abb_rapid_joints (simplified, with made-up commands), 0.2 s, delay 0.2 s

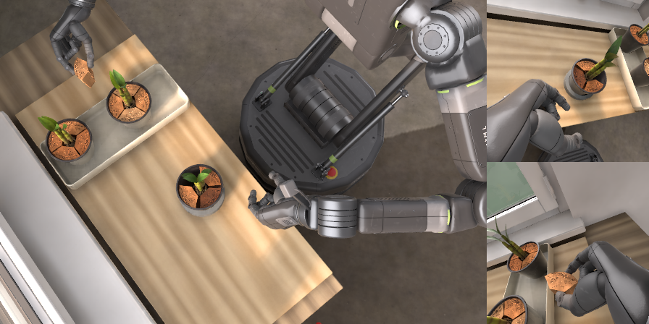R joints 46 66 -58 91 89 -23 56, 563 -298 116, 23 80 -56, 92 -37 -14, 16, tips 15 24 124, 15 66 125, 7 45 63, -10 42 56, -22 41 51. L joints 32 61 -31 112 87 -65 60, 415 197 146, -30 -74 -61, -89 -2 46, 26, tips 15 -18 124, 15 -76 126, 7 -43 74, -10 -41 67, -21 -39 59. Torso joints 289. Base. Camera 617 386 1239, -18 -23 -96, -78 62 0
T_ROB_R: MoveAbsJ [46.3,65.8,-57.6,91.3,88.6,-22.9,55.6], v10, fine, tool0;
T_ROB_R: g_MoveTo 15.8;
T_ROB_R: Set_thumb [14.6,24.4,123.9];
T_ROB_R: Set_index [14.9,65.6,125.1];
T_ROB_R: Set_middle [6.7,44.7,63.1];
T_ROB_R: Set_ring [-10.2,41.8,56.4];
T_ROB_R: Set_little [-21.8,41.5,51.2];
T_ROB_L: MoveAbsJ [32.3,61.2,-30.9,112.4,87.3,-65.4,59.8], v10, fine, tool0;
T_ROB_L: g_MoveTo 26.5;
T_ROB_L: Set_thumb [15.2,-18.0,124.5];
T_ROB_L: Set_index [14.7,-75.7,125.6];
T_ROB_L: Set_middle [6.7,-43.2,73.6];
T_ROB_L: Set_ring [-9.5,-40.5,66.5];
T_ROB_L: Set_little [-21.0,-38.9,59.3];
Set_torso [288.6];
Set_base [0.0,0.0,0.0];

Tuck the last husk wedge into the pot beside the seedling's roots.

T_ROB_R: MoveAbsJ [21.6,76.8,-40.9,114.7,43.8,-19.0,109.1], v500, fine, tool0;
T_ROB_R: g_MoveTo 0.8;
T_ROB_R: Set_thumb [16.0,33.8,122.1];
T_ROB_R: Set_index [16.1,56.4,122.8];
T_ROB_R: Set_middle [6.7,44.7,63.0];
T_ROB_R: Set_ring [-10.1,43.3,55.7];
T_ROB_R: Set_little [-21.7,42.1,50.4];
T_ROB_L: MoveAbsJ [32.4,61.2,-30.8,112.5,87.3,-65.5,59.9], v10, fine, tool0;
T_ROB_L: g_MoveTo 26.9;
T_ROB_L: Set_thumb [15.2,-18.1,124.5];
T_ROB_L: Set_middle [6.7,-44.1,73.0];
T_ROB_L: Set_ring [-9.6,-40.6,66.5];
T_ROB_L: Set_little [-20.8,-38.8,59.3];
Set_torso [287.8];
Set_base [-0.1,0.2,0.0];
